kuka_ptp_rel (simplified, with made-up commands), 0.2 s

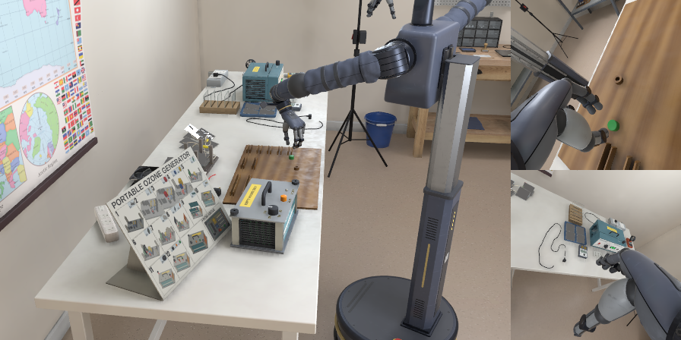R joints 41 122 -11 118 117 -71 19, 361 -411 545, 0 0 -100, 100 0 0, 96, tips 15 -12 123, 21 106 124, 4 106 125, -13 107 122, -28 104 102. L joints 70 13 -97 56 -82 102 30, 492 127 77, 0 0 -100, 97 -26 0, 31, tips 15 -24 124, 23 -69 125, 7 -70 126, -10 -40 66, -22 -39 59. Torso joints 920. Base. Camera -538 1904 909, 51 -75 -42, -83 -56 0

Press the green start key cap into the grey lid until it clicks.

R: PTP_REL {A1 -0.12, A2 0.05, A3 0.19, A4 0.05, A5 0.03, A6 0.00, A7 0.11}
L: PTP_REL {A1 -0.40, A2 -0.25, A3 -0.15, A4 -0.72, A5 -0.24, A6 -0.36, A7 -0.50}
L: GRIP(30.9)
